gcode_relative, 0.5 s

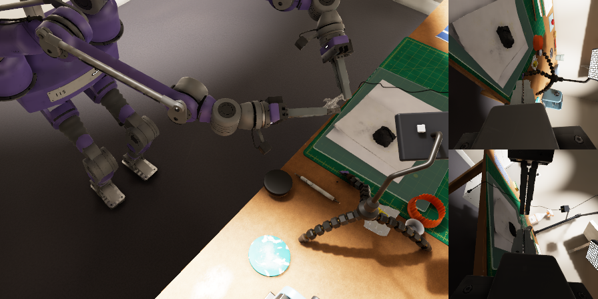R 751 251 95, 63 77 -9, 45 -28 85, 2. L 772 328 110, 71 -46 -53, 45 -27 85, 1. Camera 978 -349 762, -40 43 -81, 74 67 0

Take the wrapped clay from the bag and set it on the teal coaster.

T1 G91 G1 X4.2 Y-0.8 Z-4.8 A-1.2 B1.1 C-1.0 S0.0
T2 G91 G1 X4.8 Y-2.7 Z-5.4 A0.0 B0.0 C0.0 S0.3
